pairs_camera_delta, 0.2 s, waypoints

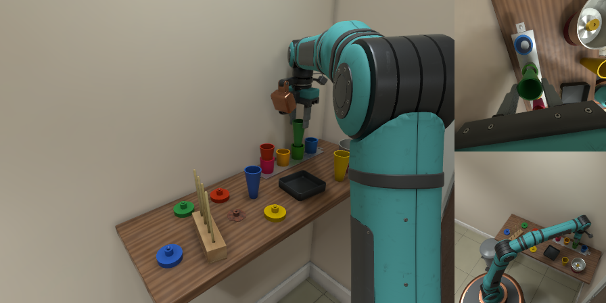R 247 -99 929, 5 90 43, 59 31 -74, 45. Base. Camera 458, -6 -90 -42

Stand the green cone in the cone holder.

position x=+2 y=+38 z=+18 rotation rx=-0.2 ry=+0.2 rz=-0.3 grip=-2 | base forward=+0 left=+0 turn_left=+0.0
